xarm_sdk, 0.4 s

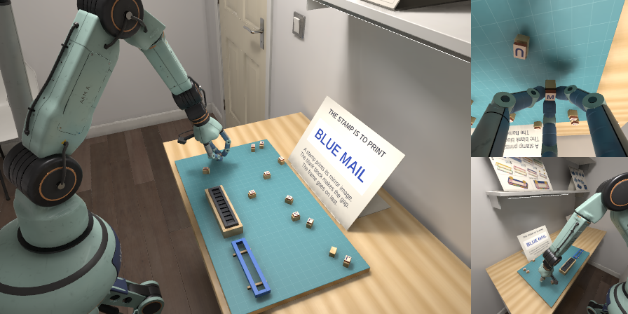R 434 213 63, 34 -6 -94, 61 77 18, 10, tips 0 -14 146, 12 9 147, -8 5 144. Base. Camera 169 -698 755, 26 76 -60, 94 -35 -3
arm.set_servo_cartesian([433.7, 213.3, 63.0, 169.3, 17.6, 138.1])
arm.set_gripper_position(58)
arm.move_thumb(0.0, -14.0, 146.3)
arm.move_index(12.3, 8.9, 146.7)
arm.move_middle(-8.1, 4.6, 144.1)
base.move(0.0, 0.0, 0.0)

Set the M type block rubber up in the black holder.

arm.set_servo_cartesian([433.0, 210.4, 92.0, 168.1, 15.3, 135.7])
arm.set_gripper_position(0)
arm.move_thumb(0.0, -11.0, 145.3)
arm.move_index(9.3, 2.9, 143.7)
arm.move_middle(-8.1, 5.0, 143.7)
